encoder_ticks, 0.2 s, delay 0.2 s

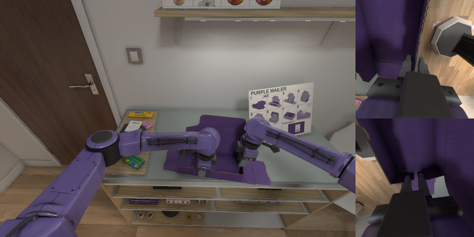R joints 94 34 75 82 -57 -93 -20, 568 -168 887, 0 0 -100, 100 7 0, 21. L joints 80 18 89 88 -67 -104 17, 488 1 869, 1 0 -100, -100 -7 -1, 22. Torso joints 740. Base. Head 14 41. Camera 130 21 1465, 74 19 -65, 24 -97 0
3118,2440,2897,2985,1398,992,1824,21,2956,2250,3066,3052,1281,868,2245,22,740,0,0,2048,2209,2509

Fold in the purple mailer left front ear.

3110,2437,2896,2978,1393,999,1818,22,2999,2295,3093,3093,1368,843,2359,22,741,0,0,2048,2208,2509
